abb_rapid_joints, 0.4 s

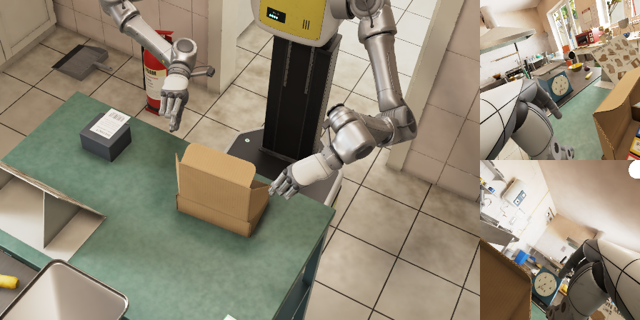R joints 62 60 -78 121 -13 -56 101, 687 -109 1094, 64 22 -74, 72 19 67, 31, tips 13 18 134, 16 83 136, 7 47 80, -11 43 71. L joints 44 39 -9 96 66 -75 9, 749 242 1088, 8 -38 -92, -86 44 -26, 30, tips 13 -18 134, 17 -82 135, 7 -47 80, -11 -43 72. Torso joints 753. Base. Camera 1736 526 2362, -61 -25 -75, -43 90 5
T_ROB_R: MoveAbsJ [61.8,60.1,-78.0,120.9,-12.9,-56.3,100.9], vmax, fine, tool0;
T_ROB_R: g_MoveTo 30.8;
T_ROB_R: Set_thumb [13.2,18.2,134.3];
T_ROB_R: Set_index [15.9,83.2,135.5];
T_ROB_R: Set_middle [7.1,47.3,80.1];
T_ROB_R: Set_ring [-10.6,43.2,71.0];
T_ROB_L: MoveAbsJ [44.2,39.3,-8.9,95.8,66.2,-75.2,8.5], vmax, fine, tool0;
T_ROB_L: g_MoveTo 30.0;
T_ROB_L: Set_thumb [13.3,-18.3,133.9];
T_ROB_L: Set_index [16.7,-82.3,135.4];
T_ROB_L: Set_middle [6.9,-46.7,80.0];
T_ROB_L: Set_ring [-11.0,-43.2,71.5];
Set_torso [753.0];
Set_base [0.0,0.0,0.0];

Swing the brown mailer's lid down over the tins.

T_ROB_R: MoveAbsJ [71.8,67.5,-82.8,115.8,11.9,-32.8,92.9], vmax, fine, tool0;
T_ROB_R: Set_thumb [12.8,17.6,133.9];
T_ROB_R: Set_index [15.8,83.6,135.1];
T_ROB_R: Set_middle [7.1,47.0,79.4];
T_ROB_R: Set_ring [-10.6,43.5,70.6];
T_ROB_L: MoveAbsJ [44.3,39.2,-9.0,95.7,66.1,-75.1,8.5], vmax, fine, tool0;
T_ROB_L: g_MoveTo 29.7;
T_ROB_L: Set_index [16.7,-82.5,135.4];
T_ROB_L: Set_middle [6.9,-46.7,79.2];
T_ROB_L: Set_ring [-11.0,-43.2,71.6];
Set_base [0.0,0.2,0.0];
